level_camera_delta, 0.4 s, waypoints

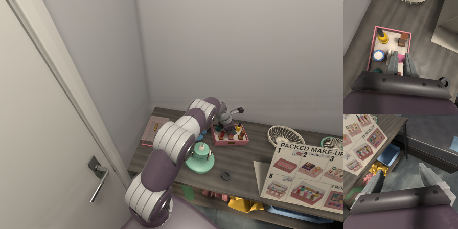R 497 550 -161, 68 65 35, 47 0 -88, 94. L 359 708 546, 57 83 0, 0 0 -100, 18. Base. Head 42 46. Camera 812, 0 72 69, 100 0 0

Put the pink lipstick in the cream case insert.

R500500500500500500500 L499510499500500500482
